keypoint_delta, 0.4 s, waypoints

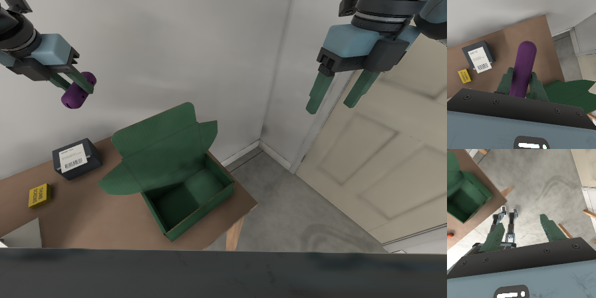R 209 178 275, 0 100 0, 97 0 24, 75. L -355 205 380, -2 92 40, 100 -1 8, 33. Base. Camera 544, 0 75 66, 100 0 0

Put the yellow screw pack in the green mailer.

R501500497504500505495500502 L503499500489501497507500499 B434510629
